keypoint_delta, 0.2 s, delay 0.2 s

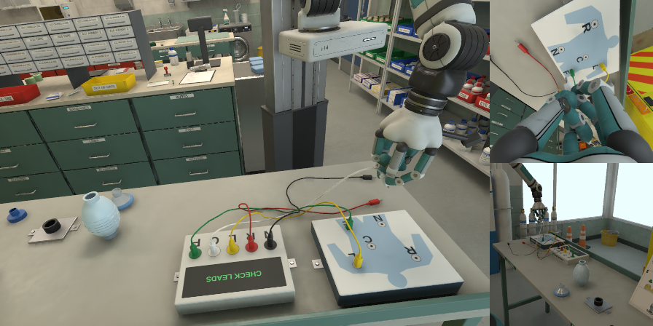R 262 354 447, -23 97 -2, -93 -22 -29, 23, tips 0 32 90, 9 1 140, -3 -11 125, 8 -14 107, -15 -2 144. Base. Camera 1381, -5 54 84, 100 10 0

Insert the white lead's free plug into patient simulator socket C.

R510578463437489478438459472t500496510i484501489m493496490r504497486l516503490 B500500500
